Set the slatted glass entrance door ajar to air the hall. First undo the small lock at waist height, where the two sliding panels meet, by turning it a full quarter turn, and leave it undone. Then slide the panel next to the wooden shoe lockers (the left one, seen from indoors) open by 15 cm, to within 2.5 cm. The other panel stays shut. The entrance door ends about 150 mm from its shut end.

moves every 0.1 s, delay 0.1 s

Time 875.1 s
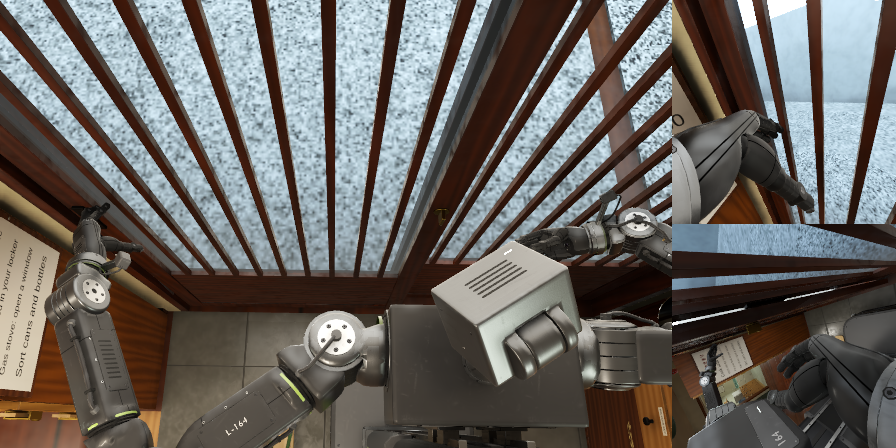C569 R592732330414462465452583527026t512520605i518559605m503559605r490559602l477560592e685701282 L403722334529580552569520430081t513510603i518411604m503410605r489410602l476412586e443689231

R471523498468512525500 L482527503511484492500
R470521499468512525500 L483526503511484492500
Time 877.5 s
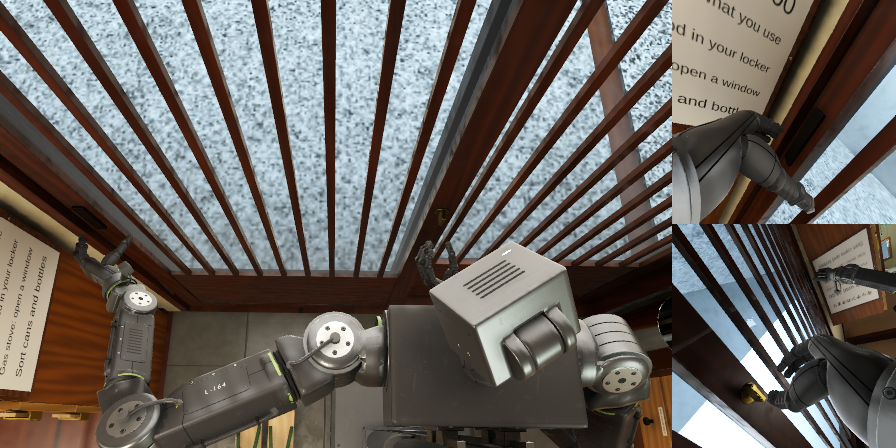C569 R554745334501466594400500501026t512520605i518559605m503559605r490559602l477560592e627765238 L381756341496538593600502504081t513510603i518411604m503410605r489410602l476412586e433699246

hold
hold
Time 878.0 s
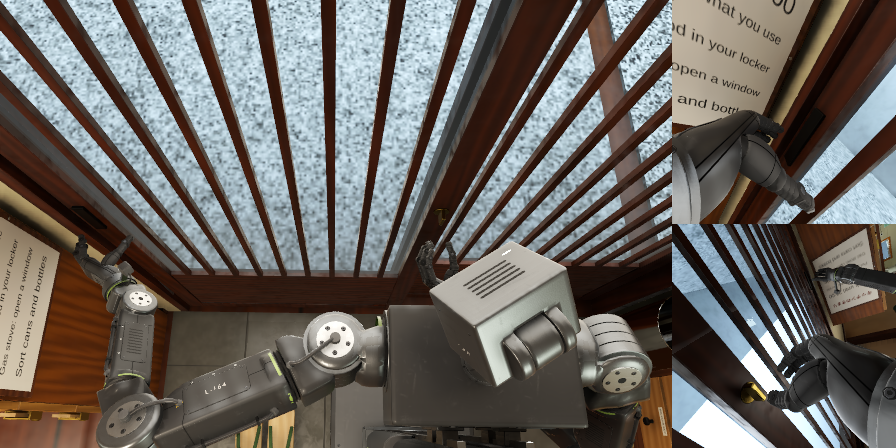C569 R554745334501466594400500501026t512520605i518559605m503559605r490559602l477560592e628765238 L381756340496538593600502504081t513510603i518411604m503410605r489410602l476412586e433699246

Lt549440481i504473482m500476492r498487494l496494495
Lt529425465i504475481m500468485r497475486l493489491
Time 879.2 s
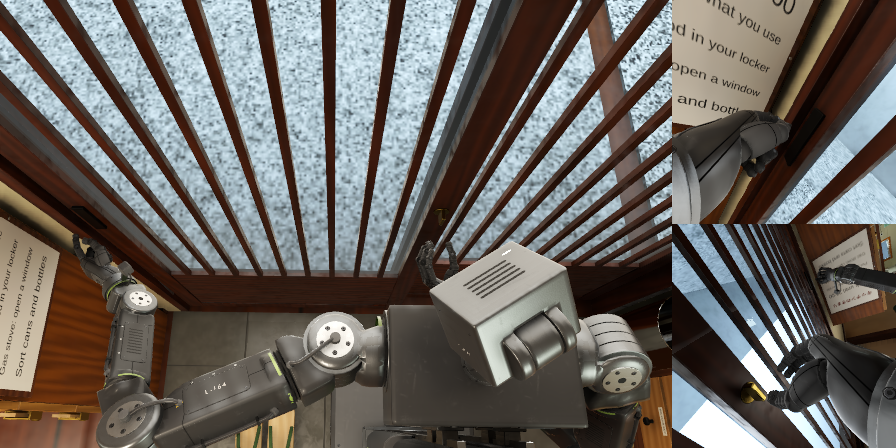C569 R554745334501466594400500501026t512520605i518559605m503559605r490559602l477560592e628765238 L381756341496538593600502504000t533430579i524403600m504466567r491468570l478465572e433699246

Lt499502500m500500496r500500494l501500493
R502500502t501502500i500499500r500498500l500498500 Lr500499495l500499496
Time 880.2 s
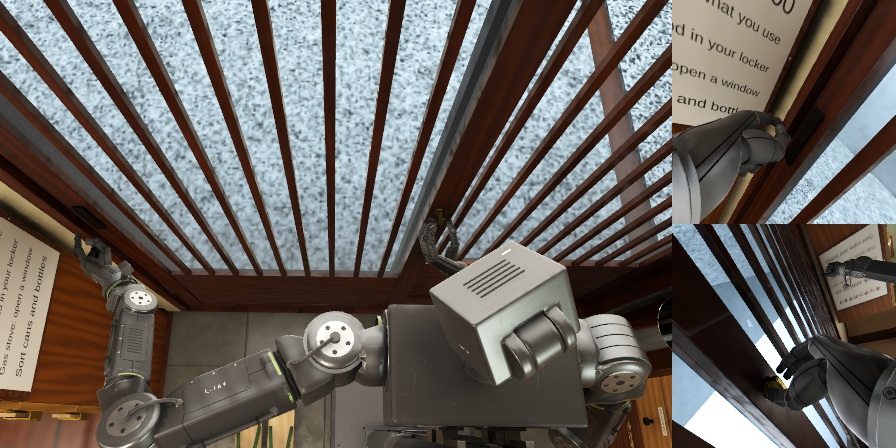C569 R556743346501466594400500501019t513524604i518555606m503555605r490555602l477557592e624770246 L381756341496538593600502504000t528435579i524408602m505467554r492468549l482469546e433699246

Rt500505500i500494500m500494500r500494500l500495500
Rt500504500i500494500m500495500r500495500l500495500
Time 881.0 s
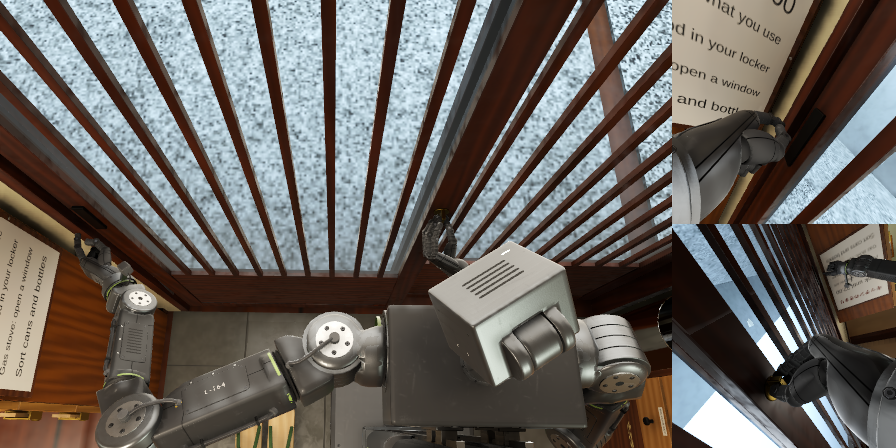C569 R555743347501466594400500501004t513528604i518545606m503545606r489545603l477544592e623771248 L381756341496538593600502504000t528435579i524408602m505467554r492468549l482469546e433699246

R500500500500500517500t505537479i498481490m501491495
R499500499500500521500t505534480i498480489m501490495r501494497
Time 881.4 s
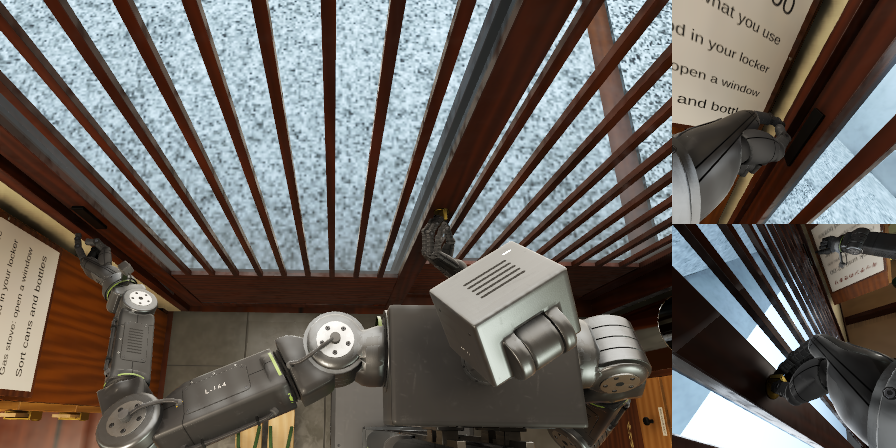C569 R555743347508467594402480501002t513532604i517546606m504546605r490545602l477542592e624772250 L381756341496538593600502504000t528435579i524408602m505467554r492468549l482469546e433699246

R498500500500500525500t504533481
R498500499500500525500
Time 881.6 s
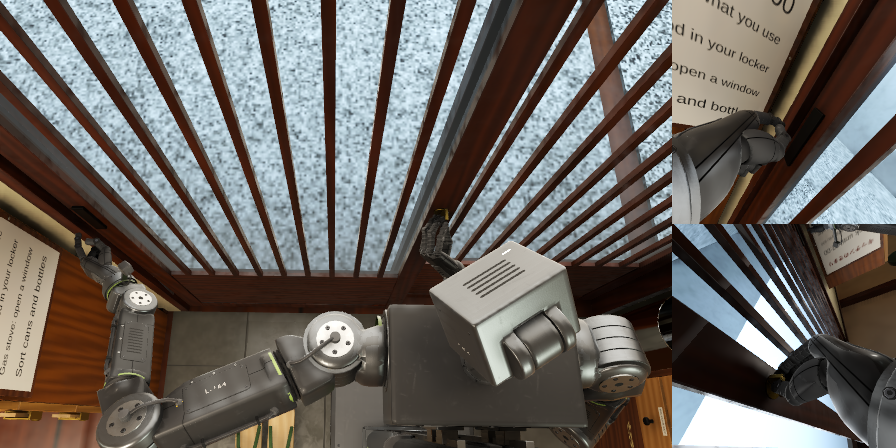C569 R555743347512468594405470501002t513532604i517546606m504546605r490545602l477542592e624773252 L381756341496538593600502504000t528435579i524408602m505467554r492468549l482469546e433699246

R498500499500500525500
R498500500500500525500
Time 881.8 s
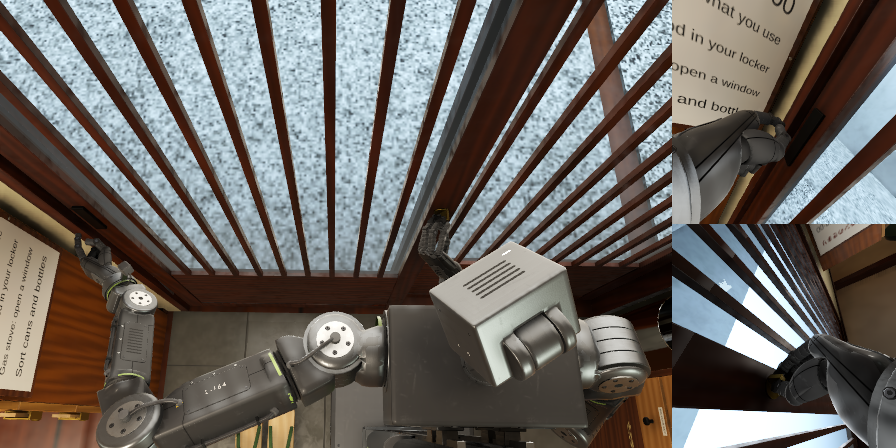C569 R555743347518470594412453501002t513532604i518546606m504546605r490545602l477542592e624774255 L381756341496538593600502504000t528435579i524408602m505467554r492468549l482469546e433699246

R498500499501500524500
R499499499501500524500
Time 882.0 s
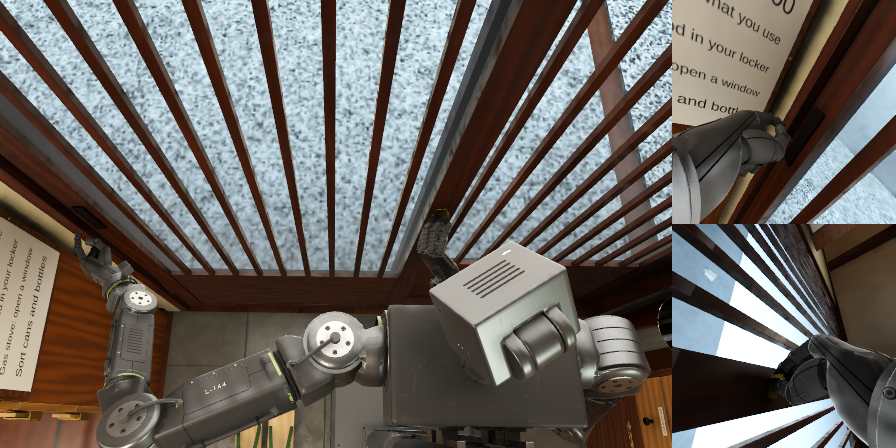C569 R554743347522473594420440501002t513532604i518546606m504546605r490546602l477542592e622775257 L381756341496538593600502504000t528435579i524408602m505467554r492468549l482469546e433699246

R499499499500499525500
R499499499500500525500
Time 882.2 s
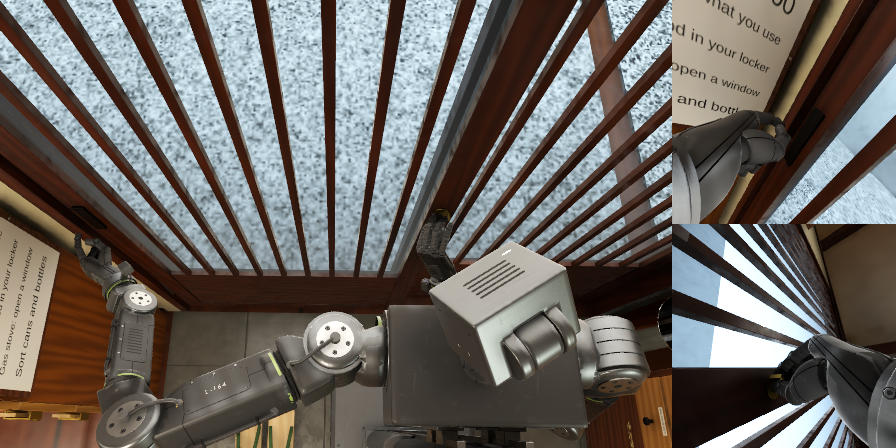C569 R554742347525476594429430501002t513532604i518546606m504546605r490546602l477542592e620775258 L381756341496538593600502504000t528435579i524408602m505467554r492468549l482469546e433699246

R499499499500500525500
R499499500500500525500
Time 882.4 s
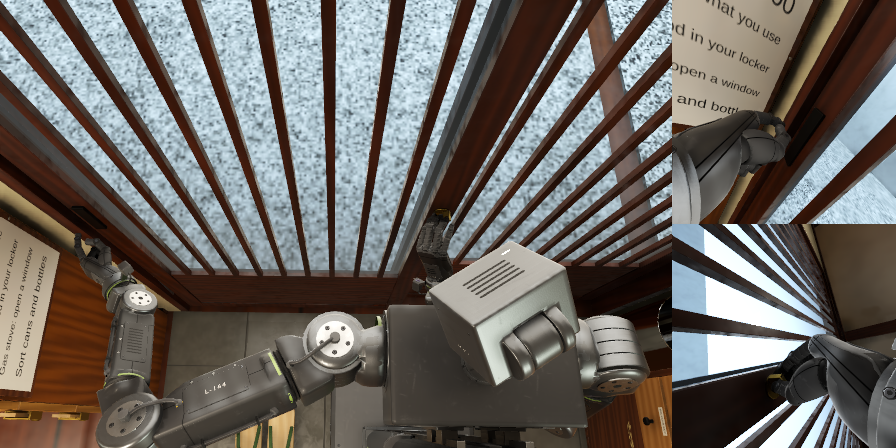C569 R554742347528480594440420501002t513532604i518546606m504546605r490546602l477542592e617776259 L381756341496538593600502504000t528435579i524408602m505467554r492468549l482469546e433699246

R499499499500500525500e480502507
R499499499500500525500
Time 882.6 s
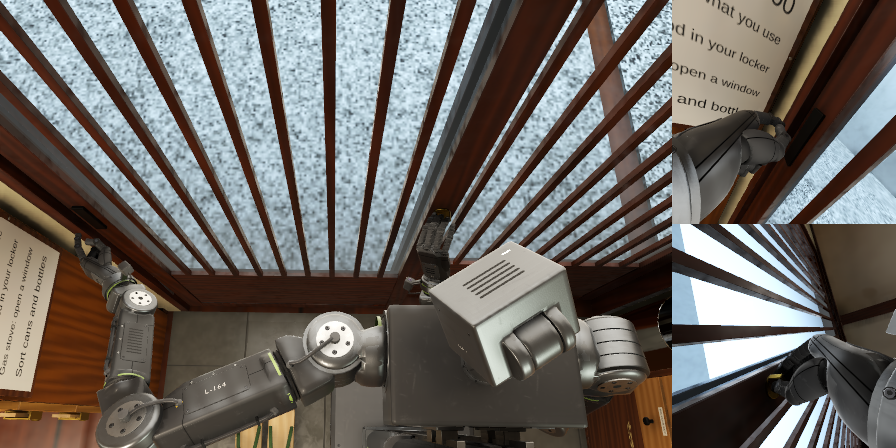C569 R554742347531484594453412501002t513532604i518546606m504546605r490546602l477542592e613776260 L381756341496538593600502504000t528435579i524408602m505467554r492468549l482469546e433699246

R499499499500500525500
R500499499500500525500
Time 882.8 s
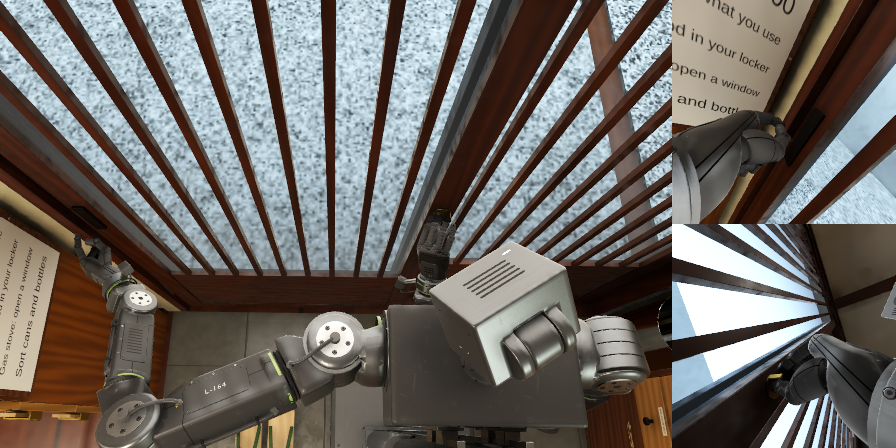C569 R554742347533489594466406501002t513532604i518547606m504547605r490546603l477542592e610777261 L381756341496538593600502504000t528435579i524408602m505467554r492468549l482469546e433699246

R500499499500500525500
R500498499500500525500e478500504
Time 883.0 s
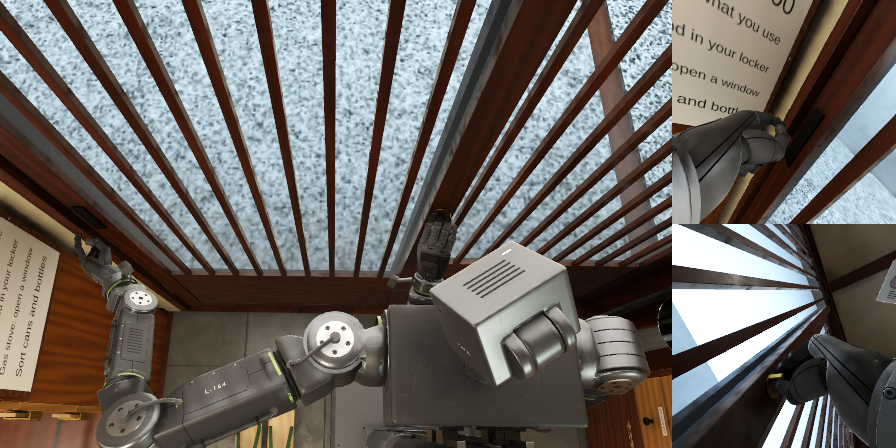C569 R554741347534492594476403501002t513532604i518547606m504547605r490546603l477542592e606777262 L382756341496538593600502504000t528435579i524408602m505467554r492468549l482469546e433699246

R500498500500500525500e483501512
R500499499500500525500e489502519
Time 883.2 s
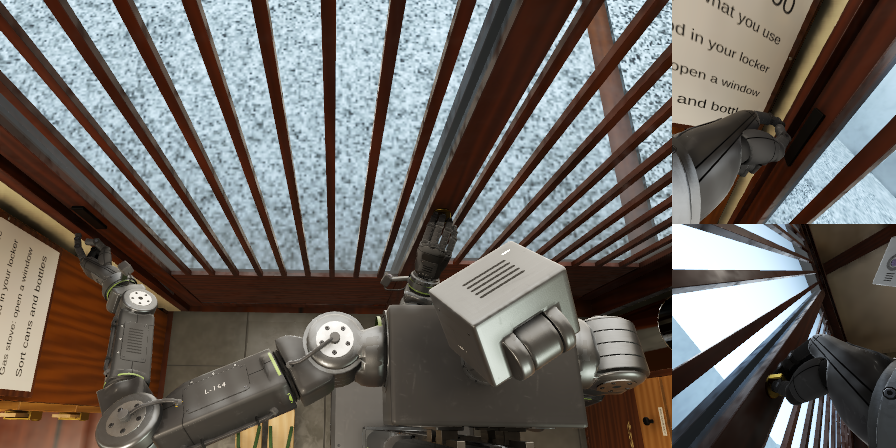C569 R554741347535498594494400500002t513532604i518547606m504547605r490546603l477542592e602777262 L381756341496538593600502504000t528435579i524408602m505467554r492468549l482469546e433699246

R500499499500500522500t504531482i498478488r501492496e493502522
R500499500500500517500e495502520
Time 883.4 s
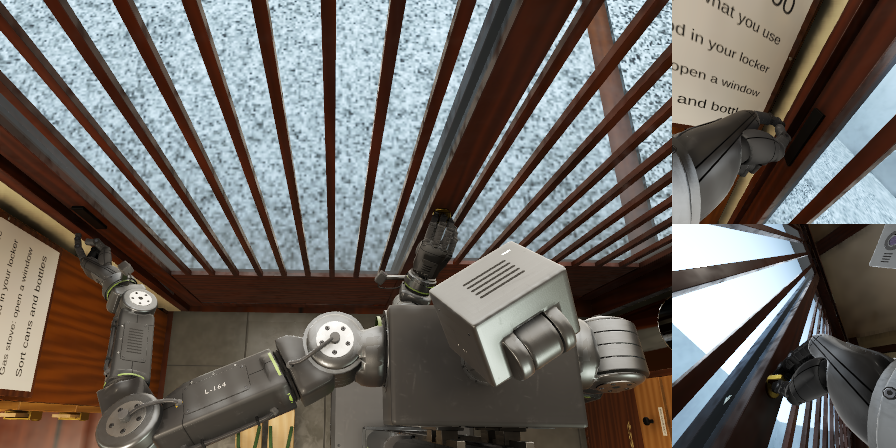C569 R554741347535503594509400500002t512532604i518546606m504547606r490548603l477542592e600777265 L381756341496538593600502504000t528435579i524408602m505467554r492468549l482469546e433699246

R501500499500500511500
Rt507533482i499481490m500488494
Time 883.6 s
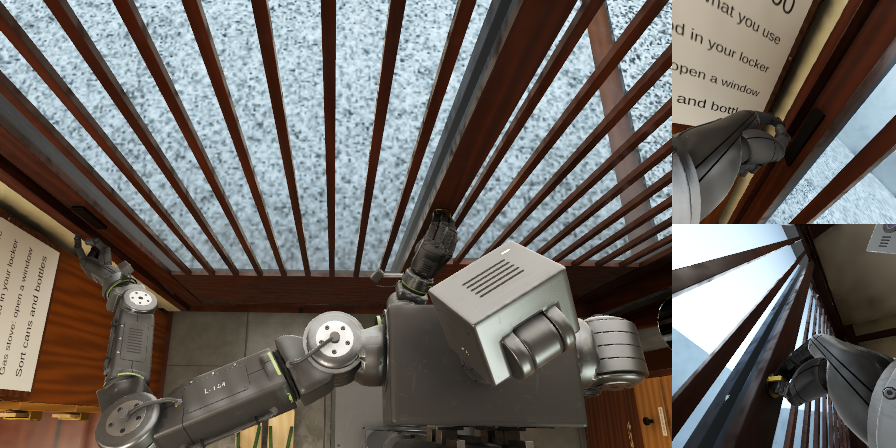C569 R554741347534506594518402500002t511531604i517545605m504547606r489549603l477542592e600777269 L381756341496538593600502504000t528435579i524408602m505467554r492468549l482469546e433699246

R501501499
hold
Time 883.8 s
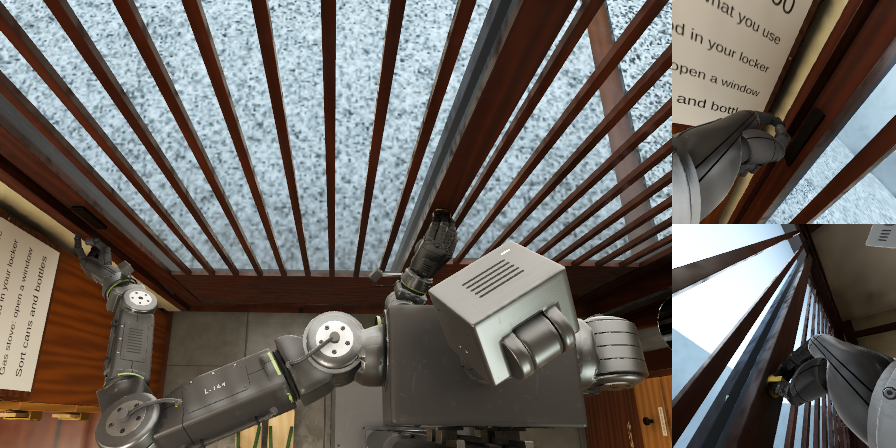C569 R554741347534507594520402500003t511531604i517545605m504547606r489550603l477542592e599778270 L381756341496538593600502504000t528435579i524408602m505467554r492468549l482469546e433699246

hold
Rt506525489i499487494m500491496r501492497
R501501498t502508498i500496499m500497499r500498499
R501501496t500499500i501500500m500501500r500501500l500501500
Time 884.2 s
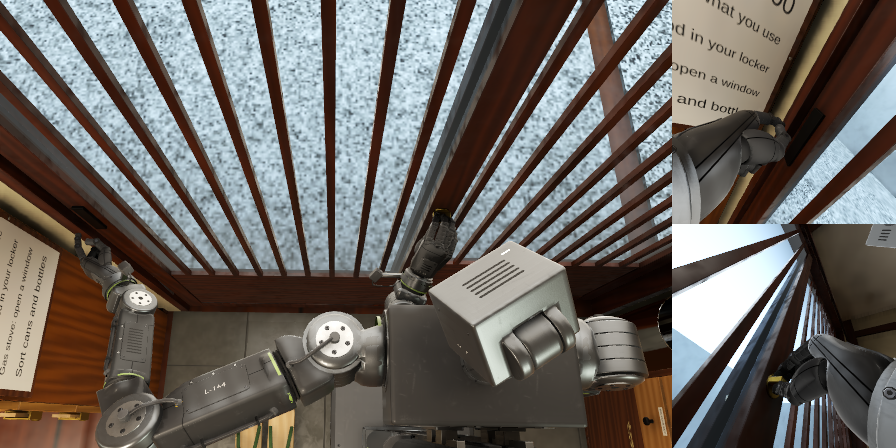C569 R554741347534507594520402500003t511531604i517545605m504547606r490550603l477542592e599778270 L381756341496538593600502504000t528435579i524408602m505467554r492468549l482469546e433699246

R501501495t500499500i501501500m500501500r500501500l500502500
R501501493t500498499i500501499m500501499r500501500l500503500 L502498504
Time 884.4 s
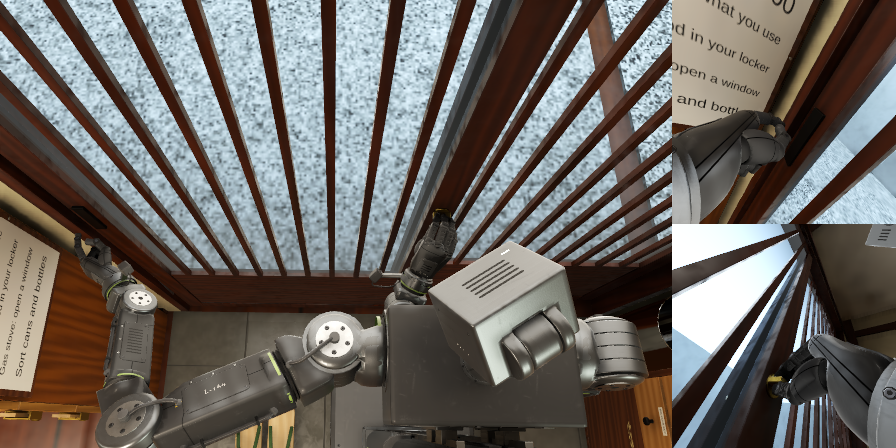C569 R554741347534507594520402500005t511530604i517546606m504549606r489551604l477542592e599778270 L381756341496538593600502504000t528435579i524408602m505467554r492468549l482469546e433699246

R501500490t500498499i500501499m500501499r500501499l500503500 L501497509501499499500
R501500485t500494500i501506500m500505499r500505499l500507500e500498486 L499497515
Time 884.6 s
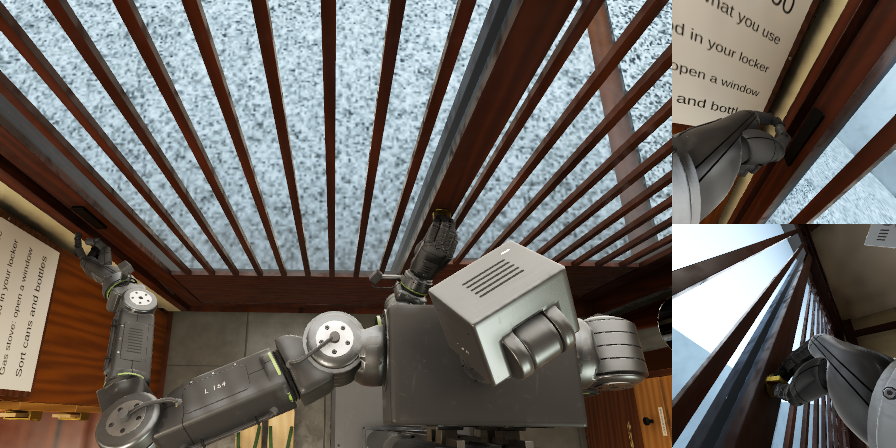C569 R554741346534508594521402500008t511529604i517548606m504551606r489553604l477544592e599778269 L381756341496538593600502504000t528435579i524408602m505467554r492468549l482469546e433699246

R502501478500500499500t501491501i501512500m500510499r500508499l500515500e500496474 L496498519
R506505466500500492500i501510500m500508500r500506499e507492456 L495499519500500500500
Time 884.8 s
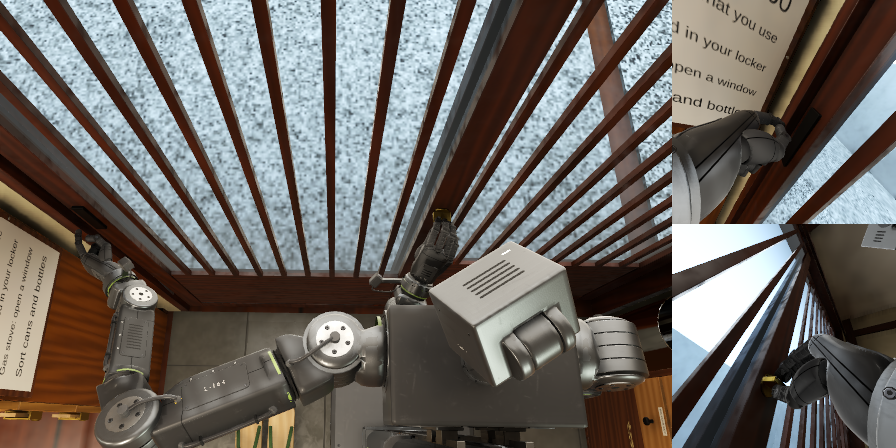C569 R554741344534508594521402500011t511527604i517549605m504552606r489554603l477547592e600777267 L381755343496537593600501504000t528435579i524408602m505467554r492468549l482469546e432699248

R510510455500500485500t502496500m500504500e518487443 L495499519
R513513452500500479500i500501500l500504500e530486447 L497498517
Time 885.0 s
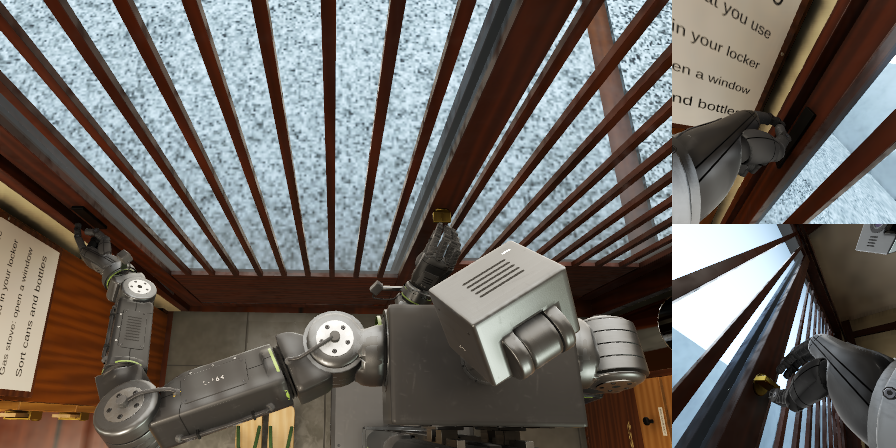C569 R554741339534507594519402501024t511521605i518557605m504559605r489559602l477557592e600776261 L380755347496537593600501504000t528435579i524408602m505467554r492468549l482469546e431699251

R514514456500500478500 L499498515
R511510471500500484500 L501499511
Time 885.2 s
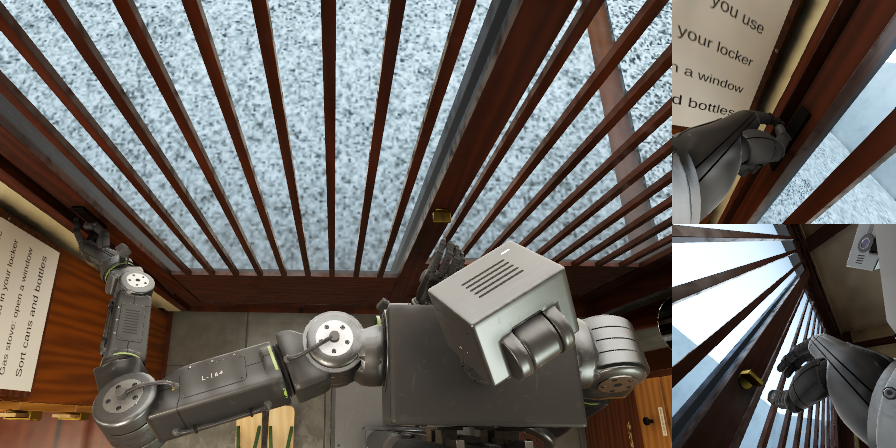C569 R556743331535503594507400501026t512520604i518559605m504559605r489560602l477560592e605774251 L379755350496537593600501504000t528435579i524408602m505467554r492468549l482469546e430699254

hold
hold
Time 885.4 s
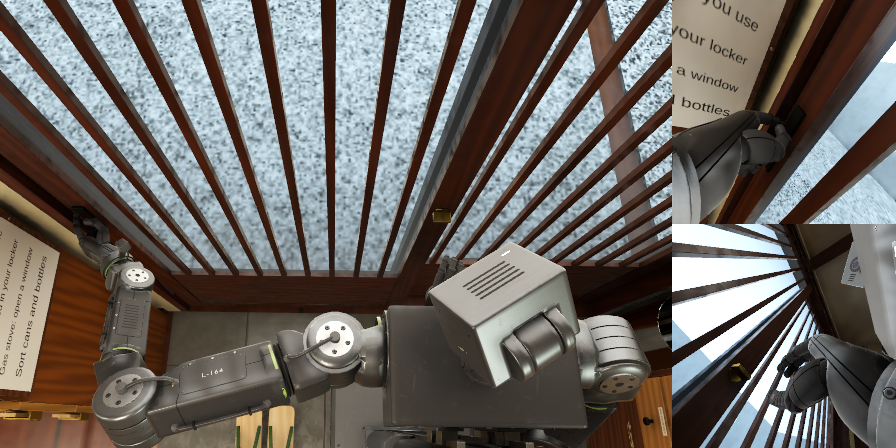C569 R558745324534499594495400501026t513521604i518559605m504559605r489560602l477561592e611772246 L379755352495537593600501504000t528435579i524407602m505467554r492468549l482469546e429699256

R500501501
Li501502500
